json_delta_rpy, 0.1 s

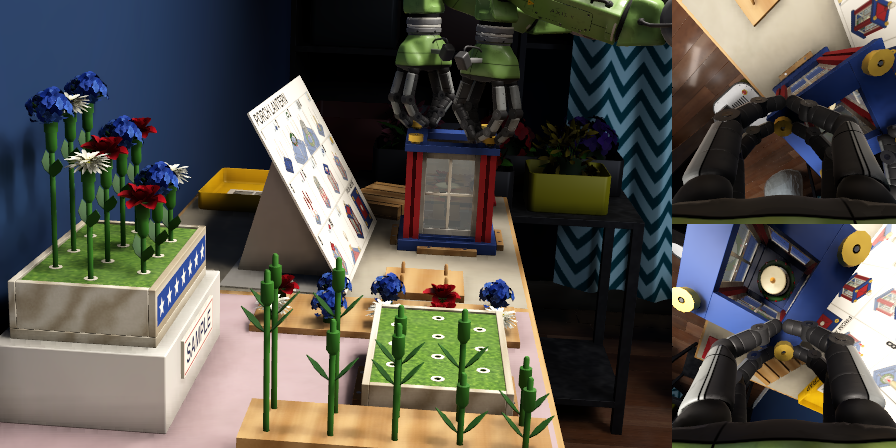R 617 -44 201, -4 6 -100, 85 53 0, 0, tips 19 -9 144, 18 6 142, -18 17 146, -18 -18 146. L 515 76 202, 4 5 -100, 77 -63 0, 0, tips 18 9 143, 18 -6 142, -18 -18 146, -18 17 146. Base. Camera 608 1901 537, 8 -96 -26, -100 -9 3

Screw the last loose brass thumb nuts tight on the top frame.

{"right": {"position": {"x": 3.7, "y": 0.4, "z": -0.3}, "rotation": {"roll": -0.1, "pitch": 0.2, "yaw": -12.4}}, "left": {"position": {"x": 1.2, "y": -3.5, "z": 0.0}, "rotation": {"roll": 0.1, "pitch": 0.1, "yaw": -12.4}}}
